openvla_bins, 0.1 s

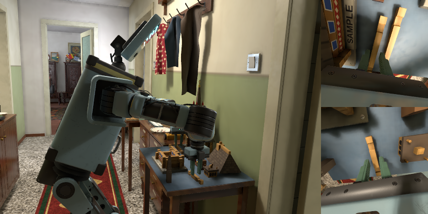R 169 310 1141, -3 99 16, 92 -3 38, 25. L 117 243 1558, -3 99 16, -97 0 -23, 25. Base. Camera 517, 3 -99 -16

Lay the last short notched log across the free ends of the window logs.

128 131 128 128 128 128 58 128 128 128 128 128 128 58 128 128 128
